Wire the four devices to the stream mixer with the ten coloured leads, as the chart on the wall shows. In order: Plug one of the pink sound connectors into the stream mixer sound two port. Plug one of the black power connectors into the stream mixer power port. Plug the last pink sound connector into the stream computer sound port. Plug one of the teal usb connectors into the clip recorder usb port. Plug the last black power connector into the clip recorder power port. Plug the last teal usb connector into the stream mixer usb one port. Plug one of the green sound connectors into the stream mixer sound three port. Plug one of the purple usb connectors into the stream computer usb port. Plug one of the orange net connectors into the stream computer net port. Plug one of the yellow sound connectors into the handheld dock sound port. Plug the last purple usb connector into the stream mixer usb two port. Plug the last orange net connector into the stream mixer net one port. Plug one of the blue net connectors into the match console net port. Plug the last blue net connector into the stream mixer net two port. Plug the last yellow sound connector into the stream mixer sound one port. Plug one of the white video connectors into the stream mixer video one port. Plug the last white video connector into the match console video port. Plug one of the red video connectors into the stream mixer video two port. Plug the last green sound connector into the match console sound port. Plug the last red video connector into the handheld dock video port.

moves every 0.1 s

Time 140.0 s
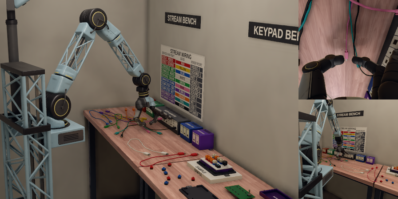C513 R500696912514599498594487533020t500477658i530625657m500520660r470635646e427539876

R501524504482493512500
R501527505482492513500r500471524
R501528506483492514500r500469526
R502530507486491516500r500465529
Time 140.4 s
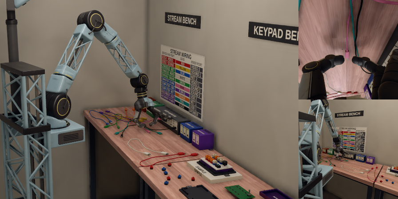C513 R500698911519597483594487532020t500477658i530625657m500520660r470638643e422543887

R502533508r500464530
R501535510t500504500m500497500r500479521
Rt500505500m500495500r500484517
R501502502500500500500t500499500m500501500r500488514 B500500500
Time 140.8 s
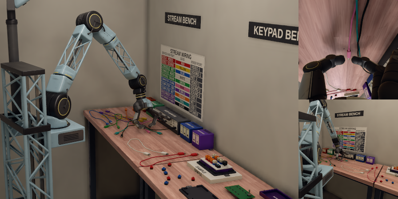C513 R497702911519596479593489535015t500480658i530625657m500518660r470628653e421545891

Rt500498500r500495505
R501481488r500500501
Rr500499501
hold
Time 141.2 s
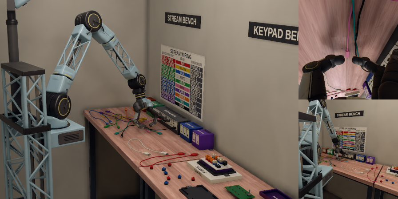C513 R500698911524595481593483533019t500478658i530625657m500520660r470624657e419543889

R499500499
hold
R499501501
hold
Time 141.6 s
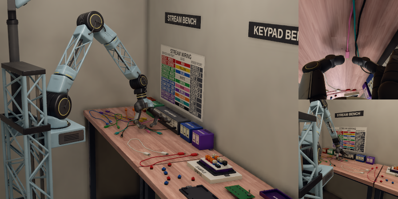C513 R501699911521596480593486534019t500478658i530625657m500520660r470624657e420543889

hold
R499505505499499502500
R499510509499498503500
R499513508499498503500
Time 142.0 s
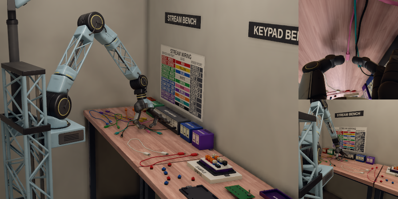C513 R500701913519596480593489535019t500478658i530625657m500520660r470624657e422545890

R500513503t500502500m500499500
R500508501t500505500m500495500
hold
Rt500504500m500495500
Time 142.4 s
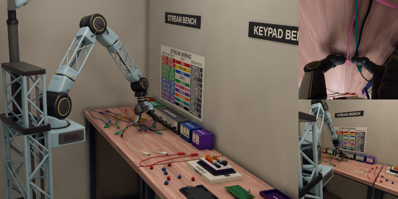C513 R500704914518596479593490536013t500481658i530625657m500517660r470624657e424547892

Rt500503500m500495500
Rt500503500m500495500
Rt500503500m500495500
Rt500499500m500499500
R500499500t500503498i500498501m500494497r500499501
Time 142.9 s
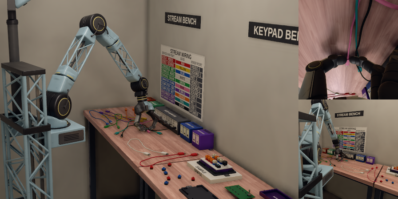C513 R500704914518596479593490536006t500484658i530625657m500513661r470624657e424547892

R500492499i500497502r500498502
R500482499i500497502r500497503
R500472500i500495504m500494497r500497503
R499464499500499500500t500504498i500495504r500496503
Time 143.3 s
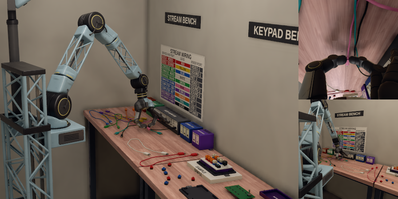C513 R500698913518596480593490536005t500484658i530621660m500512660r470622660e421544888

R499455496499494500500i500494505m500493496r500496504
R498448491499487500500t500505497i500493505m500492496r500496503
R497450483500477500500t500506497i500493505m500491496r500498502
R496455477500469500500i500492505m500490495r500497502
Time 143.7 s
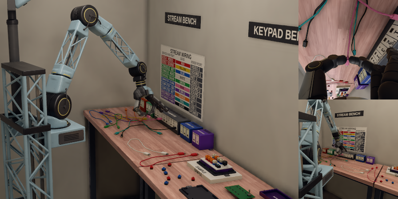C513 R500680911521596482587490548005t500484658i530614665m500512660r470616664e414533873

R495461473499465500500t500507496i500494504
R495464475499465500500t500508496i500497502m500489494r500499500
R496470479500470500500m500488493r500504497
R498478484500478500500t500509495i500501500m500487492
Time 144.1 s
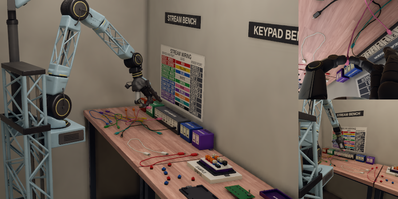C513 R497663901527596495550490586004t500484658i530608669m500512660r470609669e405524852

R499487490500487500500m500486492
Rt500510494
R500499500499499500500i500499500m500485491
Ri500498501m500484491r500502499
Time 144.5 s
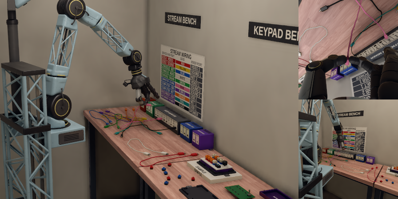C513 R497660898528596498539490591004t500484658i530608669m500512660r470612667e402522847

Rt500509495i500495503m500486492r500499501
Ri500492504r500497502
R500500500500500501500i500492504
R500500500498501502500i500493503r500497502
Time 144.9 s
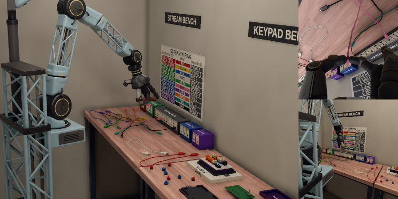C513 R497660898527596498540491591004t500484658i530601673m500512660r470610669e402522847

R502501494496499503500i500495503r500496502
R506504485494494504500
R512508471495488503500i500497501r500496502
R517511459497482502500t500510494m500485491r500494503
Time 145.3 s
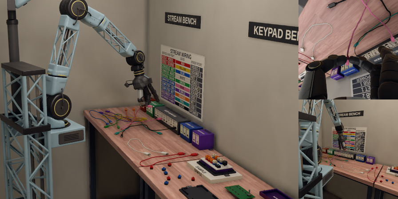C513 R499661892523597493532499595004t500484658i530596676m500512660r470606671e405523848

R520515456499478500500t500511493i500499500m500483489r500493504
R523520461500477500500t500513492m500480487r500494503
R526525471500477499500t500515491m500478485r500495502
R530530482499478499500t500516490m500476484
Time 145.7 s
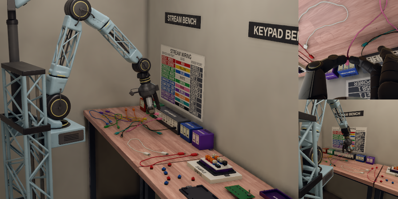C513 R508669877523597501501499600004t500484659i530595676m500512660r470598675e412524844

R532534491499478499500t500517489i500501500m500475483r500497501
R535538499500479500500r500499500
R536539503500480500500m500474482
R534535505500485499500t500518488m500473481
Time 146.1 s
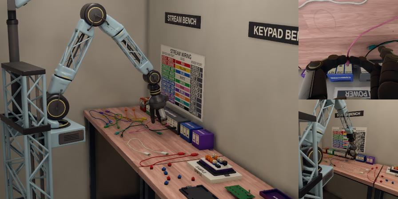C513 R522684875522597507471500596004t500484659i530596676m500512661r470596675e433532845

R529529508500490499500
R521520508
R515512506i500499500m500472480r500499501
R508506504501500499500t500517488i500498501m500474481r500498501
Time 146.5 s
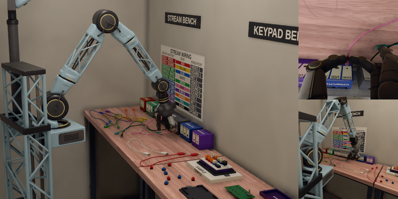C513 R532694878521597509463500593004t500484659i530596676m500512661r470596675e445539846

Rt500514491i500496502m500478486r500496502
Rt500511493i500494502m500483490r500494503
Rt500510494i500497501m500485492r500497501
Ri500500499r500499500
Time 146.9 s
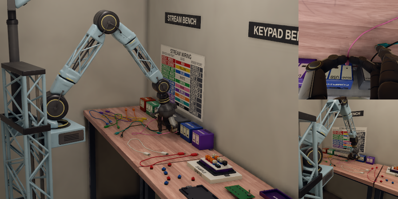C513 R533694878522597509463500593004t500484659i530590678m500512661r470592678e446539846

Rt500511493i500503499m500483490r500502499
Rt500513492i500503499m500480488
hold
Rt500510494i500499500m500485491r500499500
Ri500499500r500500501
R503500501499500500500i500501500r500501500
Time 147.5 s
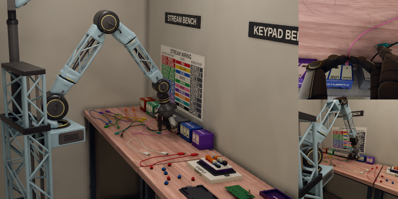C513 R533694878522597509463500593004t500484659i530592677m500512661r470593677e446539846

R507501503499499499500
R508502505499499499500
R508502504499500499500t500512493m500482489
R506501503t500514491m500480487
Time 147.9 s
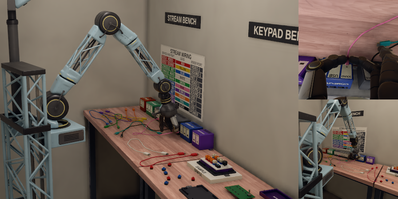C513 R536695880523597508462502592004t500484659i530595676m500512661r470594677e447541848

R504501501t500515490m500477485
R503501500t500517489m500475483
R503501500t500518488m500473481
R503501501t500519487m500471479
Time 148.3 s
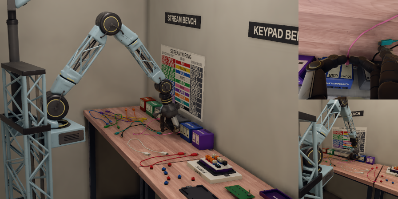C513 R537696880523597508462502592004t500485659i530595676m500512661r470594677e448541848

R504500501
R505499502
R505500502
hold
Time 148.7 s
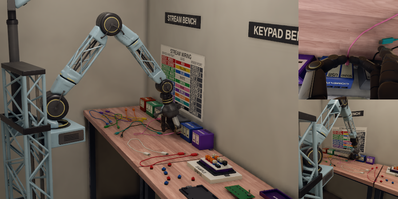C513 R538696880523597508462502592004t500485659i530595676m500512661r470594677e449542849

hold
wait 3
R502499501t500518488m500473481
R503499501t500516490i500499500m500476484
R502499500t500512492i500507496m500482488r500508496
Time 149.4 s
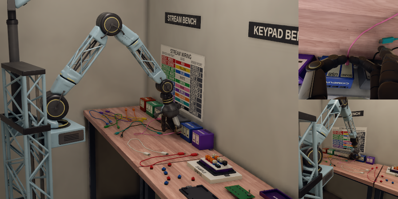C513 R539696880523597508462502593004t500485659i530595676m500512661r470594677e449542849

R500499500t500504496i500517491m500494495r500517491
Rt500498499i500527482m500503499r500528482
Ri500521486m500504499
Rt500497499i500514489m500505499
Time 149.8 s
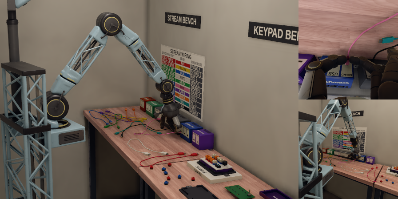C513 R539695880523597508462502593006t500484658i530619662m500513660r470619662e449542849

Rm500503500r500505495
R499500499500500501500t500499500i500502498
R498501499500499502500
R498501500500499503500m500499500
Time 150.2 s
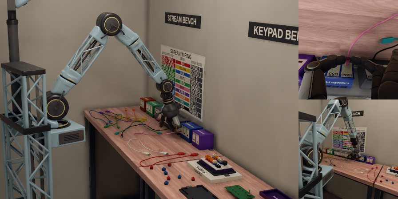C513 R538695880522597508462501592011t500482658i530625657m500516660r470624657e450542848

R497501500500500503500
R497501501500500503500
R497501500500500503500
R498501500500500503500
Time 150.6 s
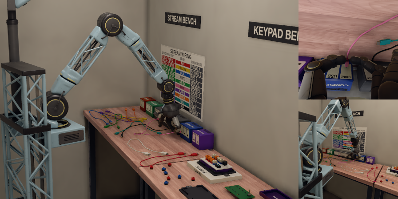C513 R537696880518598508461500592010t500482658i530625657m500515660r470624657e451543847

R499500500500500503500
R499500500
hold
hold
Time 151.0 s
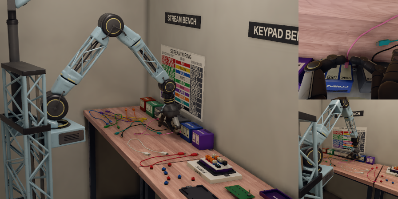C513 R537696880515599508461498592010t500482658i530625657m500515660r470624657e451543847

Rt500504500m500497501
Rt500505500m500496501
Rt500505500m500495500
Rt500504500m500495500
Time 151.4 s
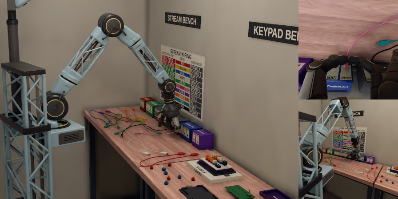C513 R537696880515599508461498592002t500486658i530625657m500511660r470624657e451543847

Rt500504500m500495500
Rt500504500m500495500
R501500500t500504500m500494500
R503500501t500505499m500494499
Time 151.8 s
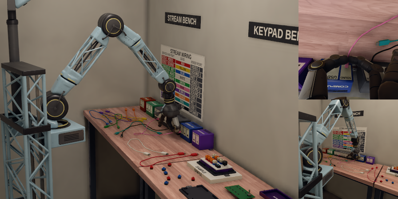C513 R537696880515599508461498592000t500489659i530625657m500508662r470624657e452543847

R504500502t500505499
R505499502t500502498i500499501m500496497
R507499503t500504497i500496503m500492495r500497503
R508499503t500506495i500493506m500489493r500494505
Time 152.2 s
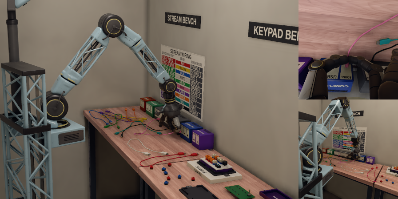C513 R538696881515599508462498592000t500489659i530622659m500508662r470623658e452544847

R509500504i500493506r500493506
R509500504i500492506r500492506
R508500504i500492506r500492506
Ri500492506r500492506
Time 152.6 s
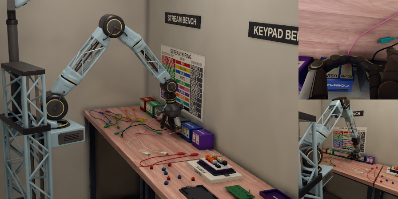C513 R539696881515599508462498592000t500489659i530614665m500507661r470615665e453545847

Ri500492505r500492505
Ri500492505r500492505
Ri500492505r500492505
Ri500492505r500492505
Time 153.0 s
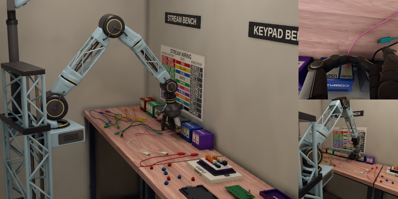C513 R539696881515599508462498592000t500489658i530604672m500507661r470604672e453544847

Ri500493504r500492504
Ri500496502r500493503
Rr500495502
Ri500498501r500497502
R506500503t500506497i500501499m500491495r500501500
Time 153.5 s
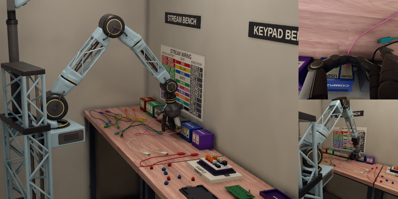C513 R539696881515599508462498592000t500489658i530599675m500507661r470596676e453544847

R504500503t500501498i500511493m500498497r500513493
R502500502t500495499i500516490m500506498r500520488
R500500501t500493500i500516490m500509499r500520487
R498499499t500493500i500515489r500517487
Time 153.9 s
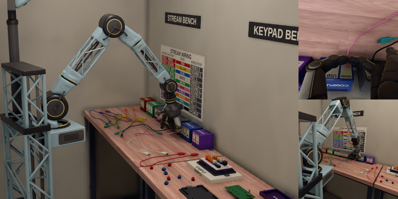C513 R539696881515598508462498592006t500484658i530616665m500513660r470616664e453544847

R496499498t500494501i500511491r500511491e497497501
R496495498t500498500e495495501
R497488499e492494499
R496485500499500502500t500498500m500503500e491494500
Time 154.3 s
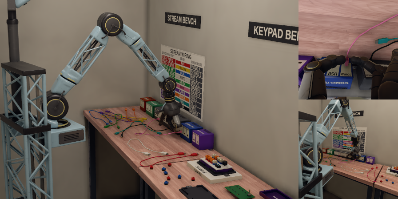C513 R537693880515599508461498592012t500481658i530624657m500516660r470624657e451542847

R493486502497500506500t500495500m500506500
R486490506496504509500
R477492508495511511500t500496500
R468494510496522510500
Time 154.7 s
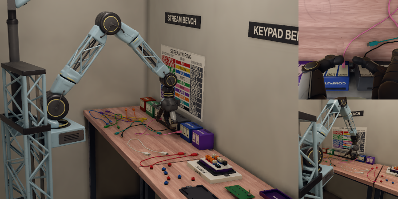C513 R530689882503600502472499596022t500476658i530624657m500522660r470624657e448541850

R462497512498533506500
R458500512499541503500
R457500512500543501500
R459499512500543501500
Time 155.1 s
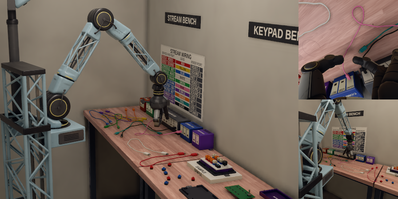C513 R513688888501600500528500596023t500476658i530624657m500522660r470624657e438537858

R459500511500542501500
R460500511500542501500
R460500511500542501500
R460500511500541501500
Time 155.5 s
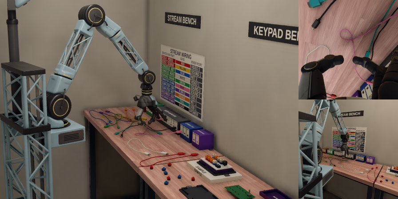C513 R496688892500600500578500562023t500476658i530624657m500522660r470624657e426533863

R461500511500540500500
R462500511501540500500
R462500511501540501500e471494509
R463500511500540501500
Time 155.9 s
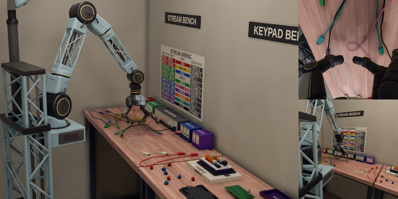C513 R481688897500600501600500509023t500476658i530624657m500522660r470624657e414530866

R461501511500539501500
R460503511500539501500
R461505510500537501500
R465513510500528501500
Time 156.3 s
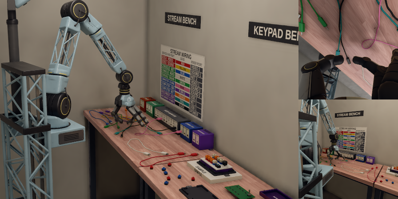C513 R464690902500600500590500457023t500476658i530624657m500522660r470624657e403528869

R470521509500518501500
R480521506500508500500
R488515504500502500500
R494507501
